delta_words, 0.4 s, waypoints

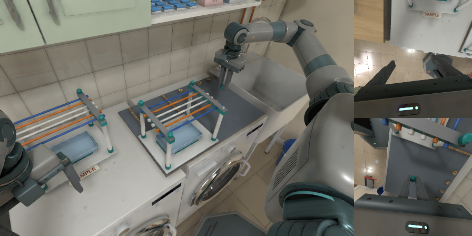R 263 529 779, 6 99 8, -72 -1 70, 19. L -252 471 163, 0 100 0, 58 0 82, 128. Base. Camera 736, 5 70 71, 100 -7 0

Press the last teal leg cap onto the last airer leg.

R left 25 up 50 near 135 ccw 15 tipright 1 close 18 L right 0 tipaway 0 B500500500
